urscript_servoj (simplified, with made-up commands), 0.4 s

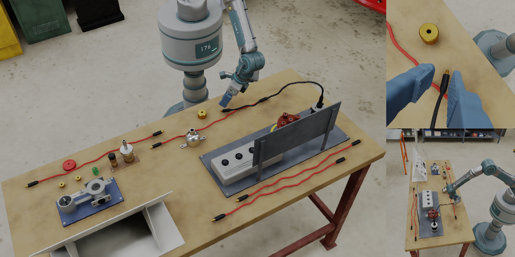R joints 12 54 83 -19 63 -32, 571 -189 80, -35 -23 -91, -53 85 -1, 25. Torso joints 256. Base. Camera 1546 -911 1212, -59 33 -73, 55 84 -6
servoj([0.2052, 0.9350, 1.4427, -0.3395, 1.1007, -0.5525])
rq_move(184)
set_torso([0.256])
set_base([0.000, 0.000, 0.0000])

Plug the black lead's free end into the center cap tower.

servoj([0.2066, 0.9575, 1.4402, -0.3498, 1.0863, -0.5354])
set_base([0.000, 0.000, -0.0001])
